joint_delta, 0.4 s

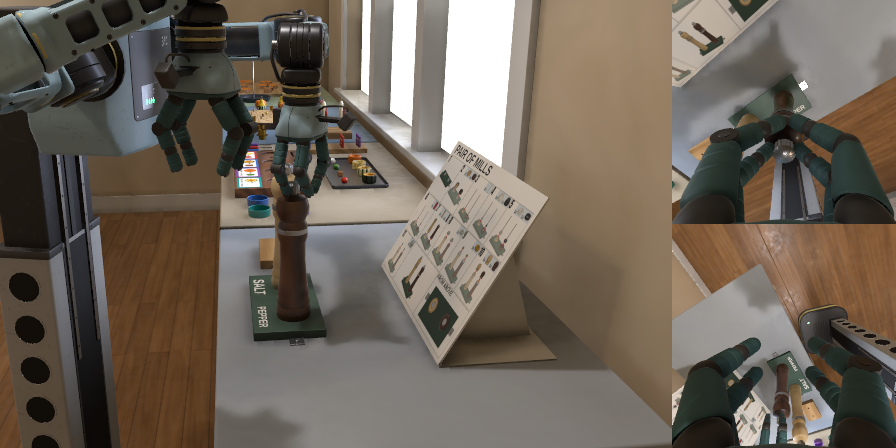R joints 117 95 -90 130 -74 112 51, 314 -361 342, 0 0 -100, -98 21 0, 48, tips 18 -32 131, 19 32 131, -19 32 131, -19 -32 131. L joints 93 -5 -88 80 -87 92 -25, 396 -119 246, 0 0 -100, -34 -94 0, 2, tips 19 12 128, 19 -6 126, -19 -17 131, -19 18 131. Torso joints 753. Base. Camera 572 -1211 542, -10 95 -31, 99 11 1

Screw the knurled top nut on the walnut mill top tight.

R500500500500500500500499t500500500i500500500m500500500r500500500 L500500500500501500500498t500484491i500521486m500533480r500466480 B500500500
